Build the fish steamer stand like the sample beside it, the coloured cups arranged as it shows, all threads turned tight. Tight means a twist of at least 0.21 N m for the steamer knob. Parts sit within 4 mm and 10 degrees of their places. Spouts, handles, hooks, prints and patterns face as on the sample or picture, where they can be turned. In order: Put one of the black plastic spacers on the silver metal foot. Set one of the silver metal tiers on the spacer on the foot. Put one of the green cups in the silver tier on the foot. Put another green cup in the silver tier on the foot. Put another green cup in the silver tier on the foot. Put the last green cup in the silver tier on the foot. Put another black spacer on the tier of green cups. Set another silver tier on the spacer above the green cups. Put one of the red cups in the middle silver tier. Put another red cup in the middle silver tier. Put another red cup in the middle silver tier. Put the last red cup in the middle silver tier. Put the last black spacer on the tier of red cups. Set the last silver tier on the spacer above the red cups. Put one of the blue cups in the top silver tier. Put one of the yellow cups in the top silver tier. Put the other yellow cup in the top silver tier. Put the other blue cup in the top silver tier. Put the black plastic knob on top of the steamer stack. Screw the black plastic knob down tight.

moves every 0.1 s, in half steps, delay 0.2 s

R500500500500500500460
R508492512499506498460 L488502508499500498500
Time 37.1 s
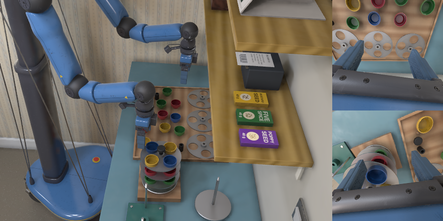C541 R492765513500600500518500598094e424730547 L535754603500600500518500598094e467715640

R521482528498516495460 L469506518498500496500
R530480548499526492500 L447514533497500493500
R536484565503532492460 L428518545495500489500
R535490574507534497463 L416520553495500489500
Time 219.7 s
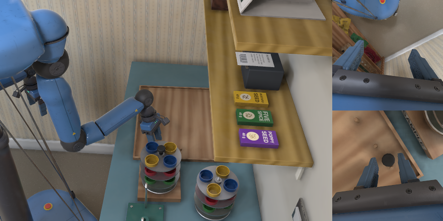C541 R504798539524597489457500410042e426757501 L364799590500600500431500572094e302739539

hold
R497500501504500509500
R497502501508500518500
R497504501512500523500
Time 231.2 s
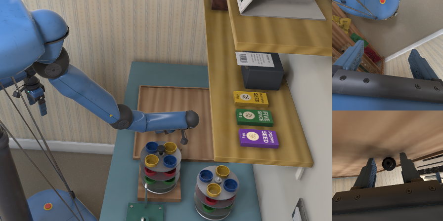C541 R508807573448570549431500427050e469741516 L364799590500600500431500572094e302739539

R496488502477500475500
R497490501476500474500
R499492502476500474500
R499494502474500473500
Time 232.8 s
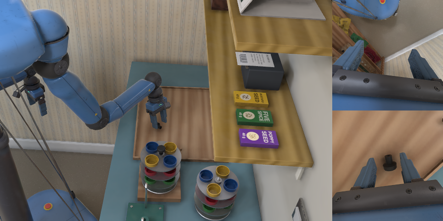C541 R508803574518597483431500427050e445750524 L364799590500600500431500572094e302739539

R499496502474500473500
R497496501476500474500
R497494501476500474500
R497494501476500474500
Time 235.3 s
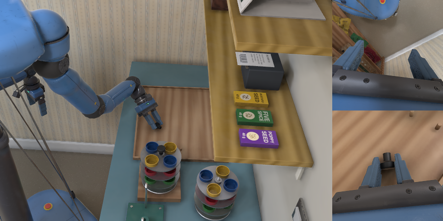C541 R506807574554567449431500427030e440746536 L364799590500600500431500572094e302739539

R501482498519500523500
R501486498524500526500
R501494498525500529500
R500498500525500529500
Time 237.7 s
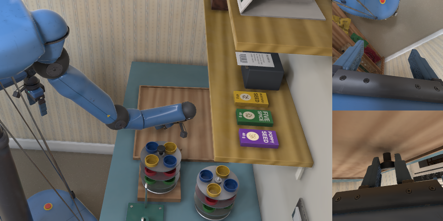C541 R507805575449575543435500424030e465743518 L364799590500600500431500572094e302739539

hold
hold
hold
R500506500
R500510500
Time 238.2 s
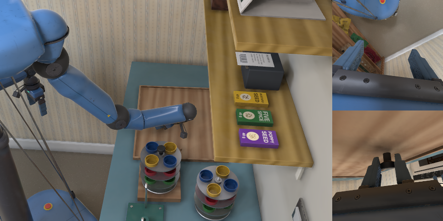C541 R506804575449574544435500424030e466742517 L364799590500600500431500572094e302739539

R500510500
R500508500500500500514
R500506500
hold
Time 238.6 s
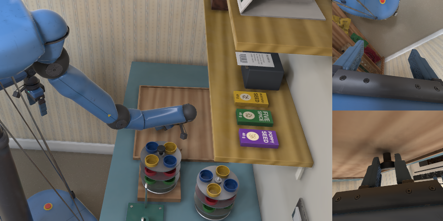C541 R507806575449574544435500424030e466742518 L364799590500600500431500572094e302739539

hold
hold
hold
R498498499498500499500
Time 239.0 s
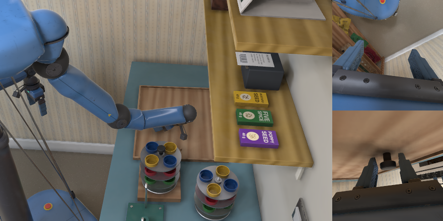C541 R507807575449574544435500424044e467742518 L364799590500600500431500572094e302739539

R498492499492498490500
R500486500486496480500
R500484500483496474500
R500486500479494472500
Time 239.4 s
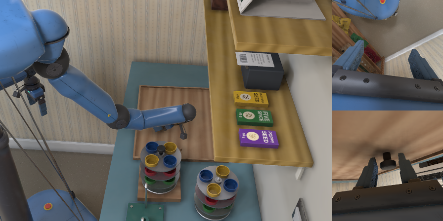C541 R507806575451577541436500424044e465743518 L364799590500600500431500572094e302739539

R500488500479494472500
R500488500481494473500
R501488498480494475500
R503488499478494474500
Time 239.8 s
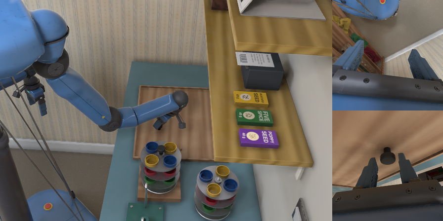C541 R507803575468591527439502421044e457747519 L364799590500600500431500572094e302739539

R500488500478494474500
R500488500480494475500
R501490498481494477500
R501492498483496481500
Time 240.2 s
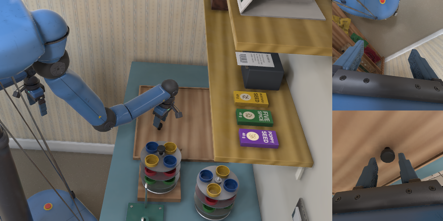C541 R507801575484598513443502418044e451748521 L364799590500600500431500572094e302739539

R500494500
R500498500498500496500
hold
hold
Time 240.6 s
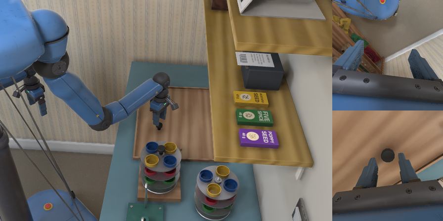C541 R507799575500600500445500416044e448749522 L364799590500600500431500572094e302739539

R501514498500500500497
R501528498
R501532498
R501528498
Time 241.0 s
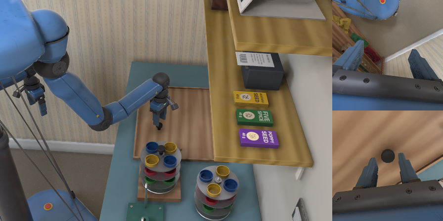C541 R507800575500600500445500416044e448749522 L364799590500600500431500572094e302739539

R500518500
hold
hold
R500498500500500500483
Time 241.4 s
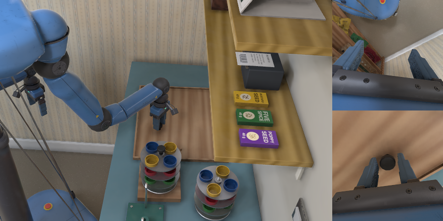C541 R507806574500600499445500416041e448749522 L364799590500600500431500572094e302739539

hold
hold
hold
R500496500
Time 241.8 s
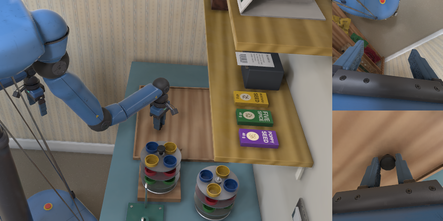C541 R507806575500600499445500416031e448749522 L364799590500600500431500572094e302739539

R500476500
R504456493500500500493
R523450469502498501504
R540452443502496501500
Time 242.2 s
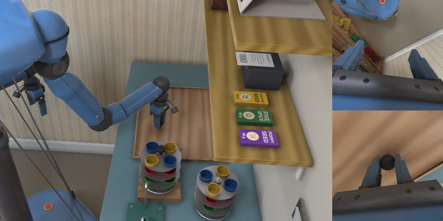C541 R507803574500600500445500416030e448749522 L364799590500600500431500572094e302739539

R553458429500496500500
R559466423500496500500
R560470421500496500500
R558472420498496499500
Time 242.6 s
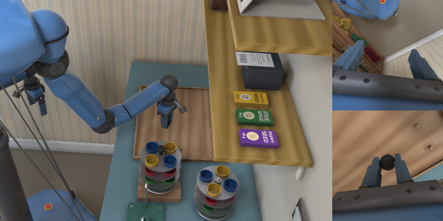C541 R517793562500600501448501415030e451749519 L364799590500600500431500572094e302739539

R558472420498494499500
R558470420
R556468419500496500500
R556468419500496500500
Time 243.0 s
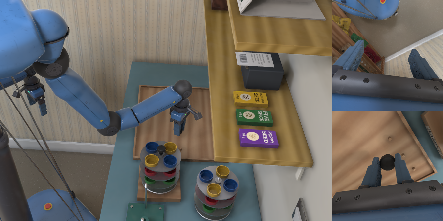C541 R530786544500600501451501413031e458747514 L364799590500600500431500572094e302739539

R555468421
R554466420500498500500
R552464419500496500500
R552462419
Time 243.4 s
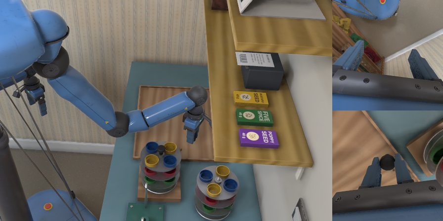C541 R543779526500600501453501412031e467743509 L364799590500600500431500572094e302739539

R550462418498498499500
R548462417
R546462418
R544462417498498499500
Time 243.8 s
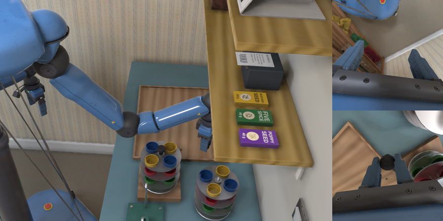C541 R554771508500600501455501411031e477737502 L364799590500600500431500572094e302739539

R536466410
R527470407500498500500
R513480406500498500500
R499492411
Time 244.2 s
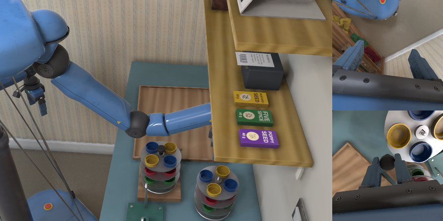C541 R563763488500600500456500410031e486729494 L364799590500600500431500572094e302739539

R486502432
R481506457498498499500
R487504479
hold
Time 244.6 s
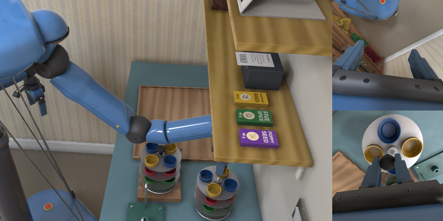C541 R562762471500600500457501410031e487726485 L364799590500600500431500572094e302739539

R502498501499500502500
hold
R500500500
hold
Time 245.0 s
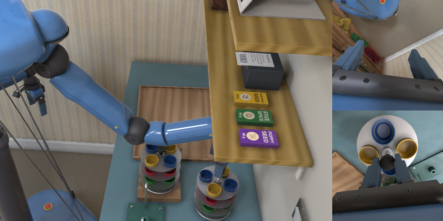C541 R561762470500600500457500410031e486727484 L364799590500600500431500572094e302739539

R498502499
R500504500
R500508500
R500510500
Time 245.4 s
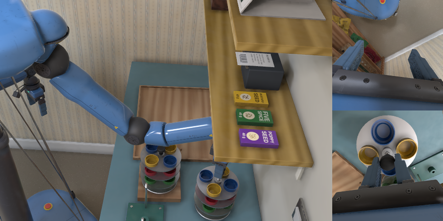C541 R561763470500600500457500410031e486727484 L364799590500600500431500572094e302739539

R500512500
R500510500
R499510502
R499510502
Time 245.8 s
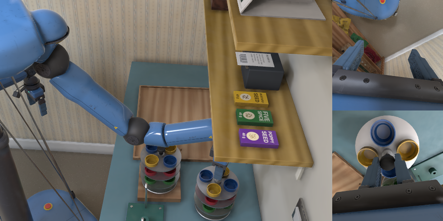C541 R561765470500600500457499410031e486728484 L364799590500600500431500572094e302739539

hold
hold
hold
R500502500500508500500
R500502500500546500500
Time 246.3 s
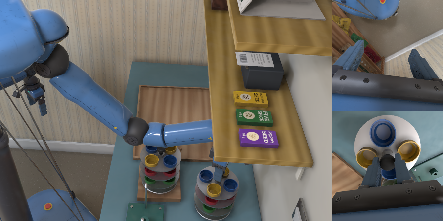C541 R561767470500600500457500410031e486728484 L364799590500600500431500572094e302739539

R500502500500586500500
R500502500500604500500
R500502500500608500500
R500502500498608499500
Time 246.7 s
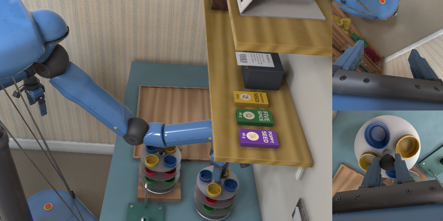C541 R561767470500600500430500429031e486728484 L364799590500600500431500572094e302739539

R500502500498608499500
R500502500501608498500
R500502500501608498500
R500502500498608499500
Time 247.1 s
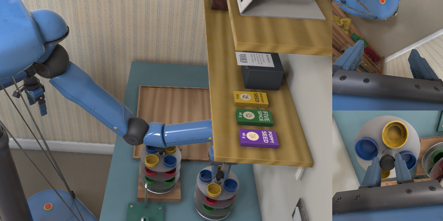C541 R561767470500600500400500503031e486728484 L364799590500600500431500572094e302739539

R500502500498608499500
R500502500498608499500
R500502500498608499500
R500502500498608499500
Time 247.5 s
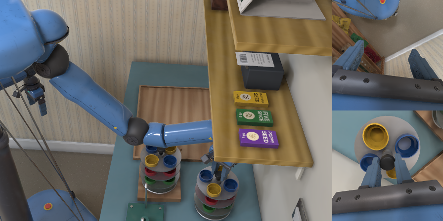C541 R561767470500600500434500575031e486728484 L364799590500600500431500572094e302739539

R500502500498608499500
R500502500498608499500
R500502500498608499500
R500502500500608500500
